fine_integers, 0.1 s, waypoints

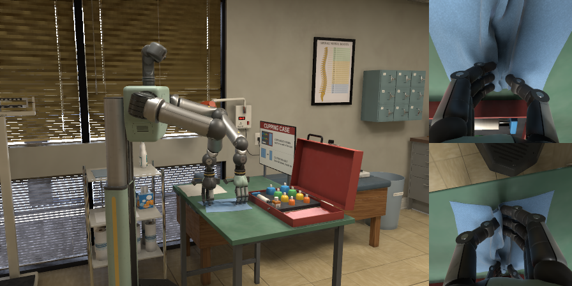R 363 -1 22, -1 2 -100, -33 94 2, 0, tips 0 -9 142, 23 9 145, 0 9 145, -23 8 145. L 527 55 18, 1 0 -100, -31 95 0, 18, tips 0 18 144, 23 -16 146, 0 -18 146, -23 -17 146. Base. Camera 464 -1827 631, -4 99 -15, 100 4 0
36268,-139,2171,5292,-30944,-322,35,0,-855,14175,2303,878,14498,0,950,14519,-2303,824,14458,52746,5467,1777,-5001,30946,24,1829,0,1804,14424,2303,-1635,14594,0,-1795,14597,-2303,-1697,14600,0,0,0

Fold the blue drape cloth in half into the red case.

36637,-1071,2177,5459,-30916,-234,6,0,-646,14102,2303,770,14488,0,562,14422,-2303,717,14424,52998,4488,1491,-5191,30980,59,1830,0,1794,14484,2303,-1795,14664,0,-1771,14530,-2303,-1778,14647,-17,-35,-5
